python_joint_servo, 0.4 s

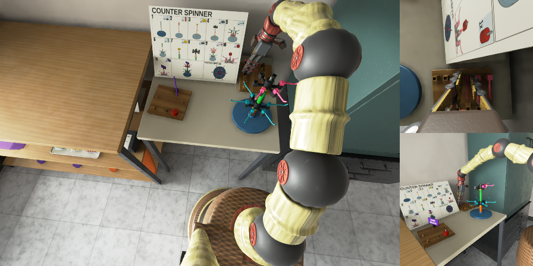R joints -6 33 22 60 13 64 -96, 745 139 55, -2 21 -98, 99 11 0, 20. Torso joints 3. Base. Camera 38 207 731, 41 10 -91, 24 -97 0
arm.servo_j([-0.111, 0.575, 0.391, 1.055, 0.234, 1.123, -1.669])
arm.gripper.move(0.020)
torso.move(0.003)
base.move(0.000, 0.000, 0.000)

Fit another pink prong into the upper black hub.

arm.servo_j([-0.110, 0.577, 0.391, 1.054, 0.234, 1.122, -1.670])
arm.gripper.move(0.000)
